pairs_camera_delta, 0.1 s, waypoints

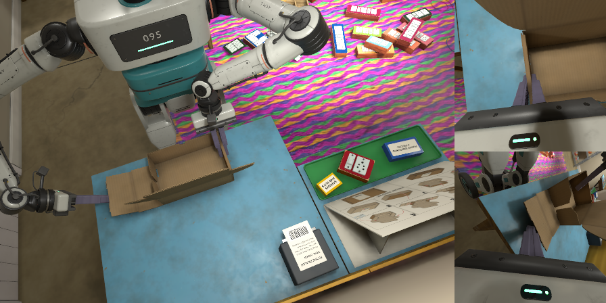R -391 156 968, 73 8 68, 68 1 -74, 0. L -14 1 989, 19 73 66, -95 32 -7, 9. Base. Camera 917, -9 -44 -89

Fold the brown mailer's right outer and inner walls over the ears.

R: position x=+10 y=+1 z=-3 rotation rx=+16.4 ry=+4.5 rz=+10.8 grip=+4 | L: position x=-1 y=+1 z=+1 rotation rx=+0.2 ry=+0.5 rz=+0.3 grip=-2 | base forward=+0 left=+0 turn_left=+0.0
